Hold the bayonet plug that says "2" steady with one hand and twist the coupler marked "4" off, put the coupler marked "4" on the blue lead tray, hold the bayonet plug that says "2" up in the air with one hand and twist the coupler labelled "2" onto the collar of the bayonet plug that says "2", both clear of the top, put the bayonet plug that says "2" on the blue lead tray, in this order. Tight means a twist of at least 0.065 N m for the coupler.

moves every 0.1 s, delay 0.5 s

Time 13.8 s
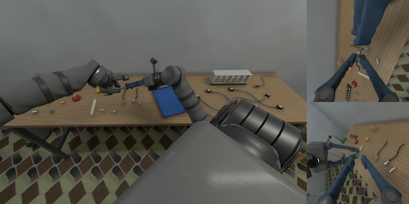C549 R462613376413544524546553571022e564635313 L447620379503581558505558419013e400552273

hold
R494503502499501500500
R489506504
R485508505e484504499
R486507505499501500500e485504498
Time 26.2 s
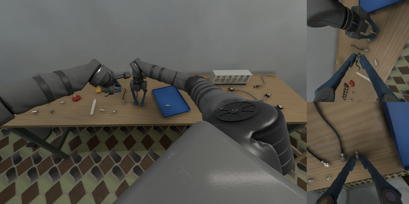C549 R473663385497597475599500486019e547597358 L448619379503581558508558419013e400552273

R500505500500500500490
hold
R500504500500500500495
R500504500500500500495
R500504500500500500495
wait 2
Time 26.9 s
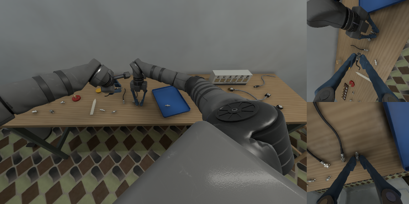C549 R473663385497597475599500485010e547597358 L448619379503581558508558419013e400552273

hold
hold
hold
hold
hold
R500497499498500501500 L501500501500500499500
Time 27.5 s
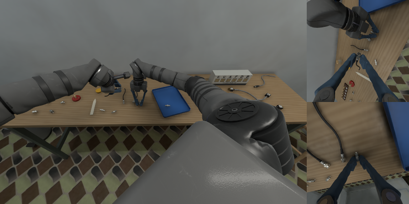C549 R473663385496597475599500485010e547597358 L448619379503581558508558419013e400552273

R500489499497500503500 L502500501500499497500
R501478498494501506500 L504499500500499495500
R501469498491502509500 L504498500500498494500
R501465497487504512500 L505498500500498493500e496503498
R501463496484505514500 L506498500500497492500
R501463496482505516500 L507497500501497491500
R501463496482505517500 L507497500501497490500
R501464496481505517500 L508497500501497489500
R501466496481505517500 L508497500500497489500
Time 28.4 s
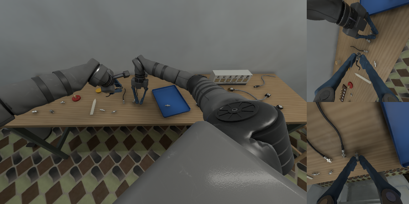C549 R474655385488594467598506483010e550595359 L449619379507581559513558419013e400553272

R501466496481505517500 L509497499500496489500
R501467496481506517500e507507495 L508497500500496489500
R500468496482506517500 L508496500500496488500
R500469496481506517500 L508496500501497488500
R500470496481505517500 L509496500501497488500
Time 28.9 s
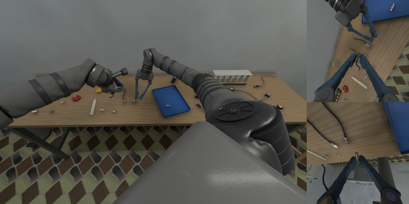C549 R474641383466578448594522473010e555594358 L452618379515579560524556420013e397556271

R500470496481505518500 L509496500501496488500
R501471497482505518500 L508497500500496488500
R501471497482505518500 L508496500500496489500
R501472497481505517500 L508497500500497489500
R500473497481505517500 L509496500501497489500
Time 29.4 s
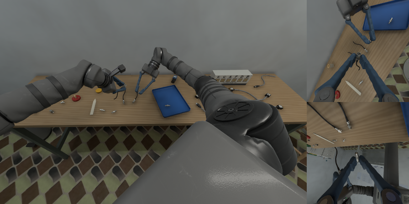C549 R474628381446553434584534459010e558597356 L455616379524576561536551422013e395561269

R499473497481505517500 L508497500501497489500
R499474497481506517500e496524485 L508497500501496489500
R499474498481506518500e495527483 L507497500500496489500
R499475497481506518500e494528481 L507497500500497490500
R499476497481505518500e492528480 L506497500500497491500
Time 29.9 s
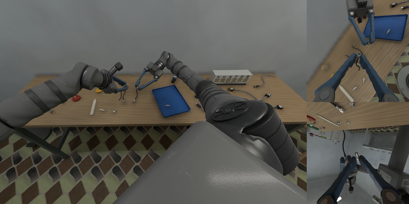C549 R474617380433521429572540444010e559602353 L459615379532571563547545424013e394566267

R498477497481505517500e490529478 L506497500500498492500
R497478497481505517500e488530476 L505498500500498494500
R496480497482505517500e486531474 L504498500501498495500
R495484498484505515500e484528475
R494488498486504513500
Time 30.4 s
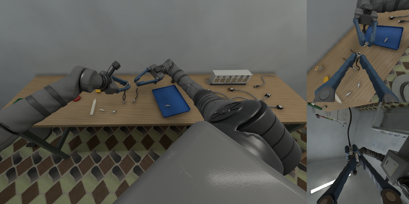C549 R474607379426487434558540428010e557612347 L462614379539566565557538427013e393572266

R493493498488503511500 L501500500500500499500
R492497498491503508500
R491501498494502506500
R491503498 L500500500
R493504498498501502500
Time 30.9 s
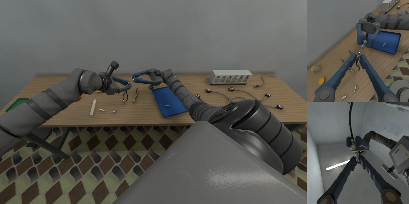C549 R472599378428457445545532417010e552623337 L463613379541563566561535429013e393574265

hold
hold
hold
hold
R500500502501499499500
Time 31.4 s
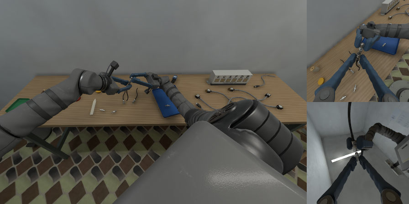C549 R469599377431447451540529413010e548627333 L463613379542563566561534429013e393575265

R499501503501498499500
R499501503501498499500
R498502501501497499500
R498503500503493499500
R498504500505488498500
R499503501505489499500
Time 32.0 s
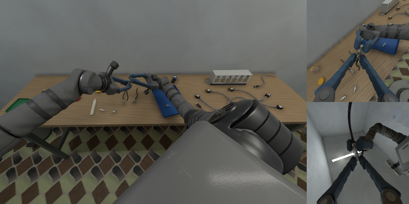C549 R468600377431447451541528413010e547627334 L463613379542563566561534429013e393575265

R499504501503494499500
R499504501501500499500
R498504501499503500500
hold
hold
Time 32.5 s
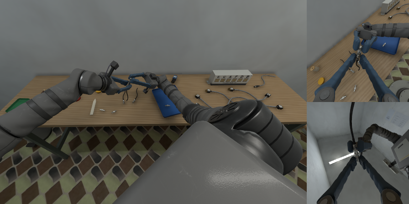C549 R468601378436450442550531419010e544621341 L463613379541563566561534429013e393575265

R500500500500501500500
R500500500
hold
hold
R500500500500500500510
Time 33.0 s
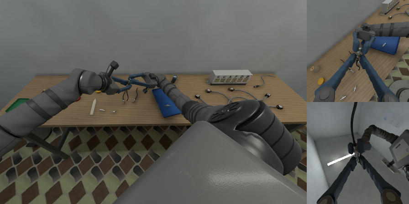C549 R467602378435450442549531419010e544621341 L463613379542563566561534429013e393575265

R500500500500500500508
hold
hold
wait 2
R499501500502499498500
R499501500506497494500
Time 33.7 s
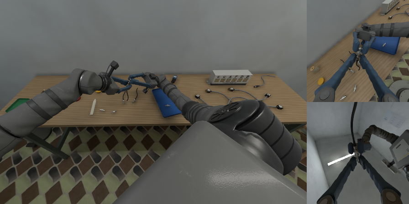C549 R467602378435450442549531418019e544621341 L463613379542563566561534429013e393575265

R499501500511495489500
R499502500514494485500
R499503500517493484500
R499503500518493484500
R499502500519492484500
R499502500520493484500
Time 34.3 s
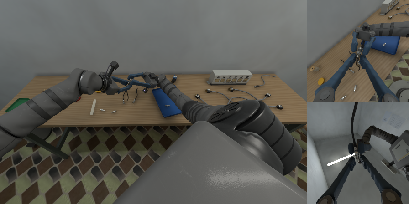C549 R467602378435454440551532420018e545618343 L463613379542563566561534429013e393575265

R499502500520493485500
R500503500521493486500
R500503500522493486500
R500503500522493487500
R500503500523493488500
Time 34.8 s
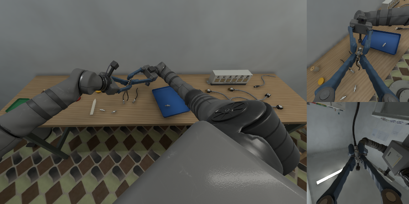C549 R466603378434483426565537434018e548606352 L463613379542563566561534429013e393574265

R500503501523493489500
R500502501523494489500
R500502501523494490500e501481508
R499502501524494491500
R499502501524493492500
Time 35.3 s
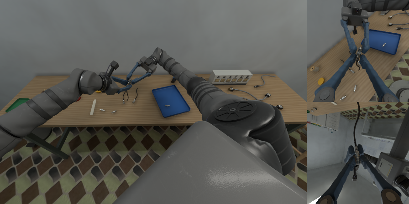C549 R466604377442518421578540452018e548595359 L463613379542563566561534429013e393574265

R500502502525493493500
R500502502525493494500
R500502502525494495500
R500501502525494496500
R500501502525494497500
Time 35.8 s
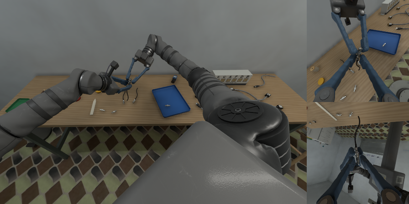C549 R466605378453549427587541472018e549587362 L463613379542563566561534429013e393575265

R499501502525493498500
R499501502524493499500
R499501502524493500500
R499501501522494500500
R499500501519495501500
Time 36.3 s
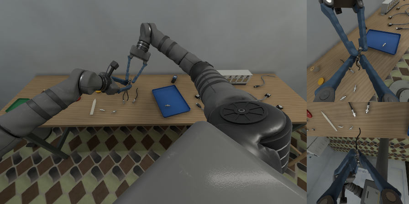C549 R466606378464575444592540494018e552581364 L463613379542563566561534429013e393575265

R500500501514496501500
hold
hold
hold
hold
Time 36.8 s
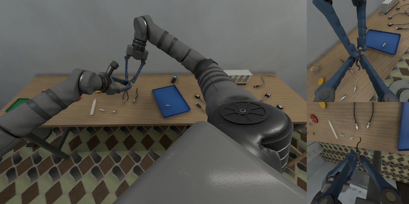C549 R466607379469590468592537515018e555579364 L463613379542563566561534429013e393575265

R500500500500500500482
hold
hold
hold
hold
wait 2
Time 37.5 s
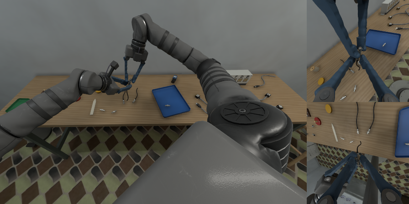C549 R466607379469592476591536521018e556579364 L463613379542563566561534429013e393575265

hold
R500501500500501500500
R500501500499503500500
R500501500497508501500e501509497
R500501500494513501500
R500501500492518502500
R500501500491521502500
R501501500491522502500
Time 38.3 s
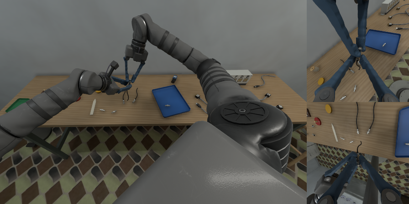C549 R466607379468592476591536520010e557579364 L463613379542563566561534429013e393575265

R501501500491523503500
R501501500491523503500
R501501500491523503500
R500501500490523502500
R500501500490523502500e506521489
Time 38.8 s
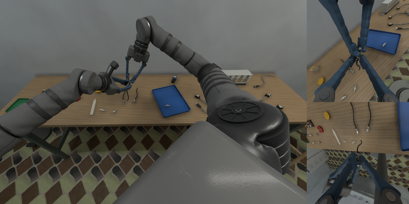C549 R466607379461589476592539495010e559585361 L463613379542563566561534428013e393575265

R500501500490523502500e505521488
R501501499491522503500e505522488
R501500499491522503500
R501500499491522503500
R500500500490523502500
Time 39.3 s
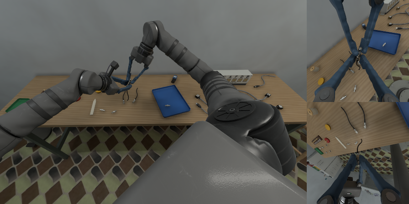C549 R466607379450584479583540462010e563592357 L463613379542563566561534429013e393574265

R500501500490523502500
R500501500490523502500
R500501499491523503500
R501500499491522503500
R501500499491522503500
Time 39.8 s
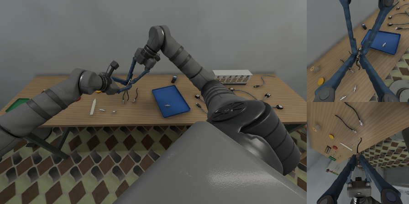C549 R466607379441580486566536434010e565600352 L463613379542563566561534428013e393574265

R500500499490522503500e495520487
R500500500490523503500
R500500499490523503500e498515489
R500500499491522502500e504508491
R500500499492520502500e508502495
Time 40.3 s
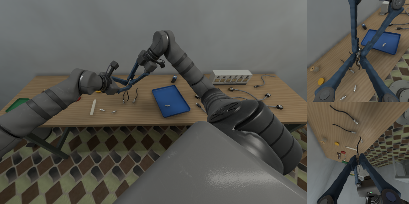C549 R466607379435576495540528413010e566608347 L463613379542563566561534428013e393574265

R500500499493517502500e510499497
R501499499495511502500e508497499
R501498500497506501500
hold
hold
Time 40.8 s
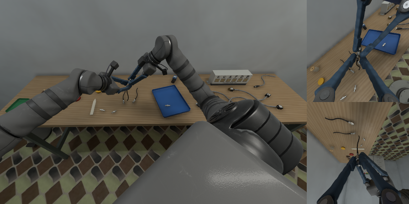C549 R466607379433574506511518402010e566613343 L463613379542563566561534428013e393574265

hold
hold
hold
hold
R501498500
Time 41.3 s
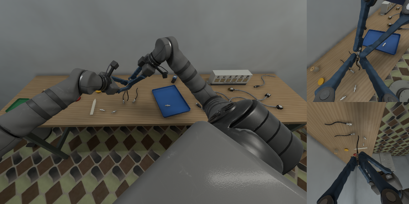C549 R466607378433573509501513401010e568612343 L463613379542563566561534428013e393574265

hold
hold
L499501500500500500510
hold
L499502500
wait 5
L498495496
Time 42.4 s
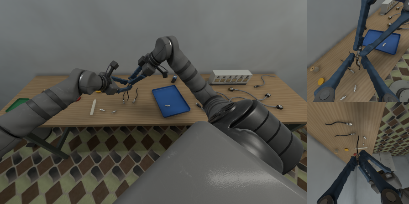C549 R467607378433573510501513401010e568612343 L463613379542563566561534428023e393575265

L494490491
L489483485
L485478482
R503499499501499499500 L483473480e479481485
R507498499502498498500 L482470481
R511498499505496497500 L483470483499500500500
R514499500507495496500 L486474487
R518501501510492495500 L490482492
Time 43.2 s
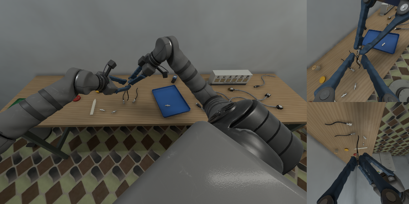C549 R467607378433573509501513401010e568612343 L460609376542562566561535429023e389573262

R522503501513490493500
R525505501516487491500
R527507501518486490500
R528508502519485490500
R528509502519485490500
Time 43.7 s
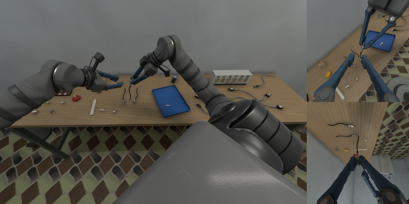C549 R471606378435575511506520402010e572609343 L454599369542563566561534429023e382566256

R527510502519485489500
R527511502519485489500
R527511502519485489500
R527512502519485489500
R527512502519485489500
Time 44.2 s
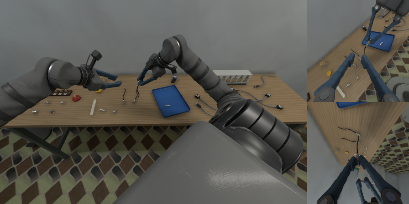C549 R481609379442579518527540413010e584603341 L454598369542563566561534428023e382565256

R526512502520485489500
R526512502520485489500
R526513502520485489500
R526513502519485489500
R526514503519485489500
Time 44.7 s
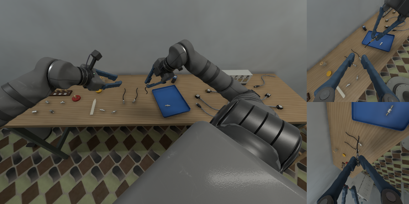C549 R492613380449581528551555433010e596597336 L454598369542563565561534428023e382565256

R526514502519485489500
R526515502520485489500
R526515502520485490500
R526516502520485490500
R526517503519485489500
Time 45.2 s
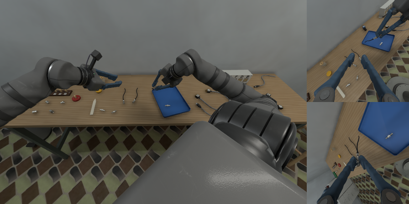C549 R502618381453579540570560462010e605597326 L454598369542563565561534428023e382565256

R525517502519485489500
R525518502520485489500
R525519502520485490500
R526520502520486490500
R526521502520486490500
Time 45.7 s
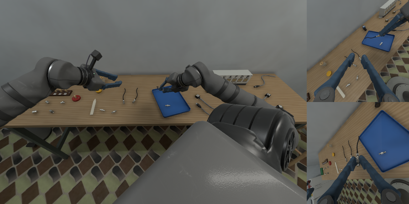C549 R512625382454573550583556494010e612600310 L454598369542563565561534428023e382565256

R525522502520485489500e505505453
R525524501519485489500e499511452
R524526502519485489500e493516452
R524528501519485490500e491516455
R523532501519486490500e491513461
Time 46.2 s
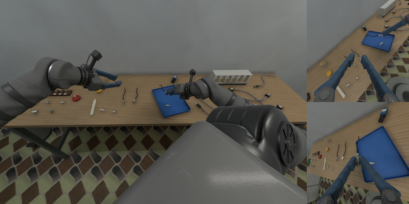C549 R522632383453565560588541525010e617602292 L454598369542563565561534428023e382565256

R522535501518486491500e497503471
R519537501516488492500e502495484
R516535501513491493500e506490496
R512531501509494495500e506490502
R508525500
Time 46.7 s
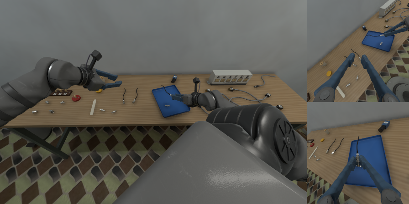C549 R531642383449556565584518551010e615606274 L454598369542563565561534428023e382565256

R505519500502498498500
R502514500501499499500
R500509500
hold
hold
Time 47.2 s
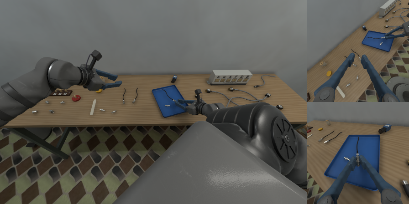C549 R537655384445549568578501563010e616604271 L454598369542563565561534428023e382565256

hold
hold
hold
hold
R500501500
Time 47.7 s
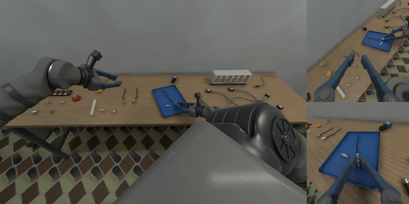C549 R537659384445549568577500563010e616604272 L454598369542563565561534428023e382565256

hold
hold
hold
R500501500500500500513
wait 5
R500497500
R500491500
R500481500
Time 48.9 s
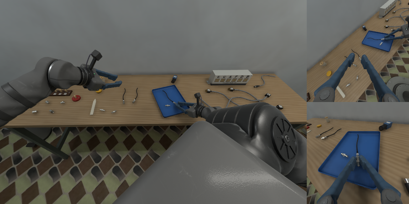C549 R537659384445548568577500563021e616604272 L454598369542563565561534428023e382565256

R501472499
R502464498
R502457497e502495488
R502456496e498501485
R502459496e494507485
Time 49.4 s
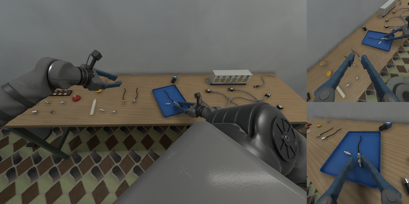C549 R537658384445549568577500563023e617604271 L454598369542563565561534428023e382565256

R502469497e494507488
R501481498e496505493
hold
hold
hold
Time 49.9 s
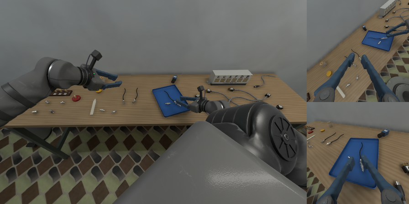C549 R538643383445549568577500563023e617603267 L454598369542563565561534428023e382565256

hold
hold
hold
hold
hold
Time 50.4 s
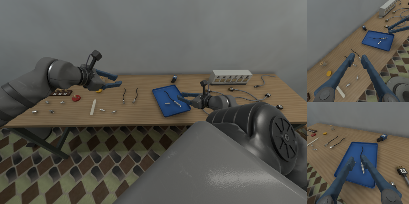C549 R538637382445549568577500563023e616604265 L454598369542563565561534428023e382565256

hold
hold
hold
hold
hold
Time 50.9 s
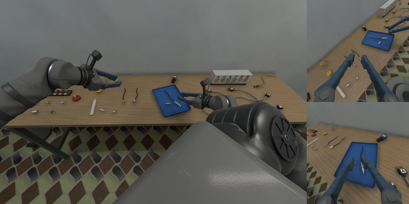C549 R538637382445549568577500563023e616604265 L454598369542563565561534428023e382565256

hold
hold
hold
hold
hold
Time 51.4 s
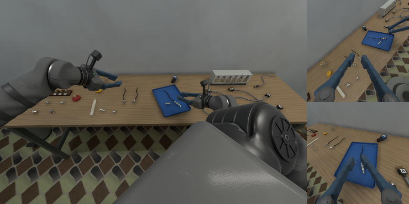C549 R538637382445549568577500563023e616604265 L454598369542563565561534428023e382565256

done
